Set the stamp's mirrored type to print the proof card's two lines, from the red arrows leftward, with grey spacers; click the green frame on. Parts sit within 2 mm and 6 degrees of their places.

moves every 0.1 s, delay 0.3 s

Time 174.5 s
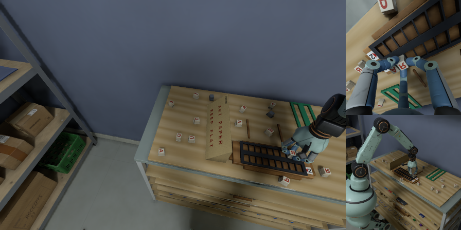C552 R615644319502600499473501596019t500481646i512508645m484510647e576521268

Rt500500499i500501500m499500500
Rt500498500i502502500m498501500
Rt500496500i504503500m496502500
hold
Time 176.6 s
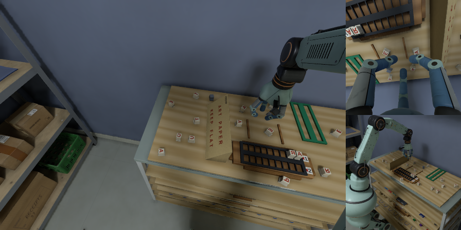C552 R583619351504600503438501578031t500477646i520512646m480512647e563520271

R451501548502482501500
R452502547503482501500
R452506546503482501500
R454512545502484501500
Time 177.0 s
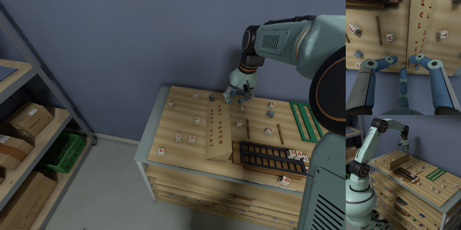C552 R561619371503600505418500558031t500477646i520512647m480512647e556530284

R460520540502487501500
R470529531502491501500
R481532519501495500500
R491528509
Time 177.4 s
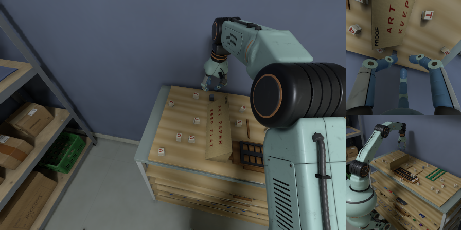C552 R540621391500600508406498535031t500477646i520512647m480512647e548548300

R497519504
R500508501
R501502500
hold
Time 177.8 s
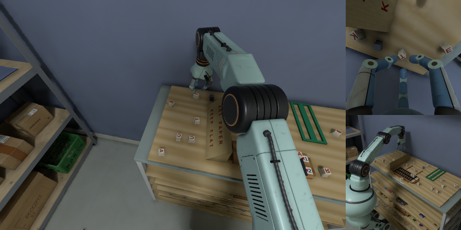C552 R530634400500600509403497526031t500477646i520512647m480512647e542565308

hold
hold
R500514507502498501500
R500528513504496501500
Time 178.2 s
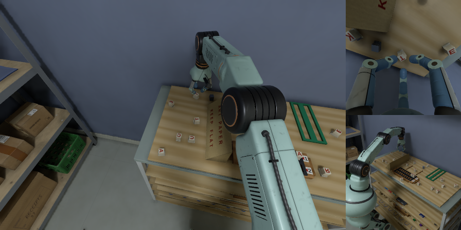C552 R530636400499600509404497526031t500477646i520512647m480512647e542566308

R500531510503497500500
R500524504t500505500i496498500m505497500
R500513500501499500500
Ri496497500
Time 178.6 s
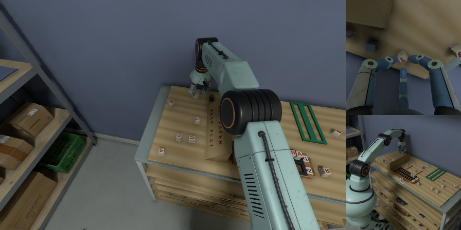C552 R530643403498599512403495523031t500477646i520512647m480512647e542569310

Rt500499500i496497500m500500499
Rt500499500i496497500
Rt500504498i497498498m506496497
Rt500508497i494497496m510494496
